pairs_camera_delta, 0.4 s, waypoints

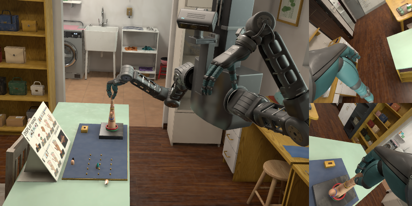R -260 -43 2030, -11 86 50, -69 -43 58, 9, tips 16 34 124, 24 57 125, 6 60 125, -10 43 56. L 205 -48 1036, -7 93 35, 89 -10 44, 96, tips 15 12 123, 21 -106 124, 4 -106 125, -13 -107 122. Base. Camera 980, 7 -93 -35

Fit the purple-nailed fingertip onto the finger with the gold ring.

R: position x=-1 y=+9 z=+4 grip=-9 thumb thumb_x=+0 thumb_y=+7 thumb_z=-1 index index_x=+0 index_y=-3 index_z=-1 middle middle_x=-1 middle_y=-4 middle_z=-1 ring ring_x=+0 ring_y=+0 ring_z=+1 | L: position x=+0 y=+0 z=+0 | base forward=+0 left=+0 turn_left=+0.0
